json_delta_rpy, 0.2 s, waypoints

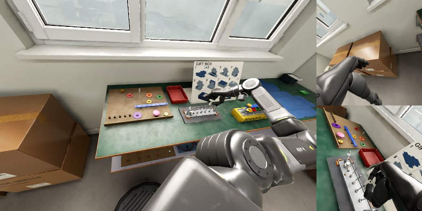R 180 -673 102, 8 7 -99, 99 10 9, 1, tips 17 35 106, 19 56 108, 7 45 63, -10 43 56, -22 41 51. L 450 241 249, 0 0 -100, -100 0 0, 96, tips 15 12 123, 21 -106 124, 4 -106 125, -13 -107 122, -28 -104 102. Base. Head -46 41. Camera 120 -61 559, 42 -54 -73, -71 -70 10

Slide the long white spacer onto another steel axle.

{"right": {"position": {"x": -0.4, "y": -0.2, "z": -6.9}, "rotation": {"roll": -0.2, "pitch": 0.2, "yaw": -0.8}, "grip": 0.00, "thumb": {"thumb_x": 1.0, "thumb_y": 5.9, "thumb_z": -2.4}, "index": {"index_x": 0.8, "index_y": -4.7, "index_z": -2.9}, "middle": {"middle_x": 0.0, "middle_y": 0.0, "middle_z": -0.1}, "ring": {"ring_x": -0.1, "ring_y": 0.3, "ring_z": -0.3}, "little": {"little_x": 0.4, "little_y": 0.0, "little_z": 0.0}}, "left": {"position": {"x": 0.6, "y": -0.1, "z": -0.3}, "rotation": {"roll": 0.0, "pitch": 0.1, "yaw": 0.0}}, "base": {"forward": 0.4, "left": 0.1, "turn_left": 0.0}}
